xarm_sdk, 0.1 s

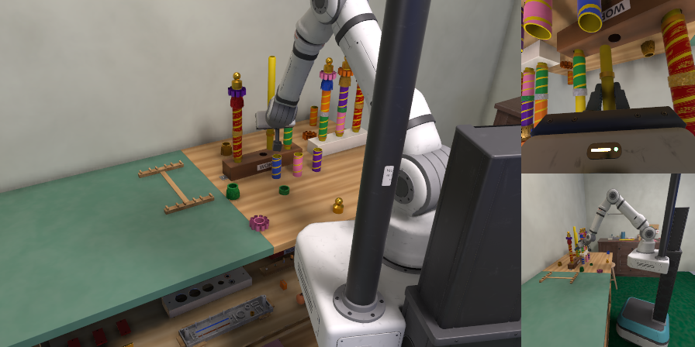R 697 181 933, 82 0 -57, 0 100 0, 21. Base. Camera -639 410 1547, 85 -13 -50, -14 -99 1
arm.set_servo_cartesian([697.3, 181.1, 933.2, -179.7, 55.0, -179.9])
arm.set_gripper_position(160)
base.move(0.0, 0.0, 0.0)

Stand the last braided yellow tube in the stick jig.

arm.set_servo_cartesian([701.3, 188.2, 927.1, -179.7, 55.0, -179.8])
arm.set_gripper_position(116)
